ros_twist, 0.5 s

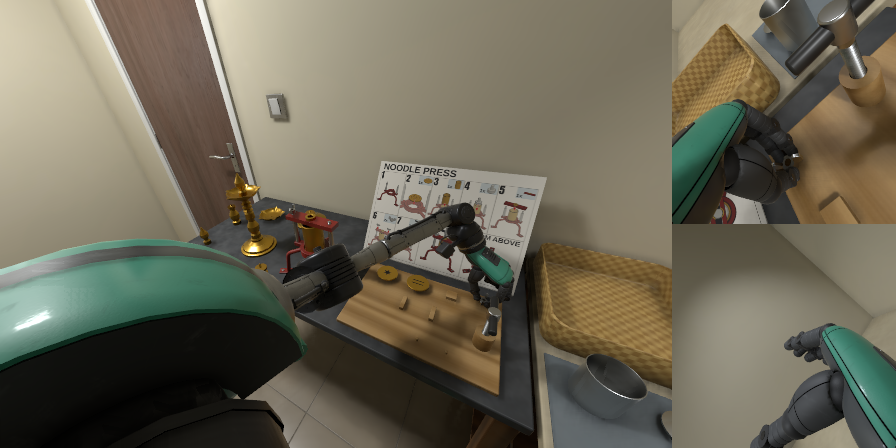R 385 -449 376, 71 70 11, 67 -71 21, 96, tips 15 -12 123, 21 106 124, 4 106 125, -13 107 122, -28 104 102. L 599 182 27, 1 -1 -100, -19 98 -1, 8, tips 15 -34 124, 23 -57 125, 5 -57 125, -10 -40 59, -21 -40 54. Base. Head 52 29. Camera 102 71 520, 49 69 -53, 78 -62 -8

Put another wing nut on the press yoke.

right_twist: {linear: {x: 0.000, y: 0.000, z: 0.000}, angular: {x: 0.00, y: 0.00, z: 0.00}}
right_gripper: {position: 0.096}
right_thumb: {thumb_x: 0.000, thumb_y: 0.000, thumb_z: 0.000}
right_index: {index_x: 0.000, index_y: 0.000, index_z: 0.000}
right_middle: {middle_x: 0.000, middle_y: 0.000, middle_z: 0.000}
right_ring: {ring_x: 0.000, ring_y: 0.000, ring_z: 0.000}
right_little: {little_x: 0.000, little_y: 0.000, little_z: 0.000}
left_twist: {linear: {x: -0.029, y: 0.044, z: 0.093}, angular: {x: 0.00, y: 0.00, z: 0.21}}
left_gripper: {position: 0.000}
left_thumb: {thumb_x: 0.000, thumb_y: 0.000, thumb_z: 0.000}
left_index: {index_x: 0.000, index_y: 0.000, index_z: 0.000}
left_middle: {middle_x: 0.000, middle_y: 0.000, middle_z: 0.000}
left_ring: {ring_x: 0.000, ring_y: -0.003, ring_z: -0.006}
left_little: {little_x: -0.001, little_y: -0.002, little_z: -0.003}
cmd_vel: {linear: {x: 0.000, y: 0.000}, angular: {z: 0.000}}
head: {pan: 0.00, tilt: 0.00}
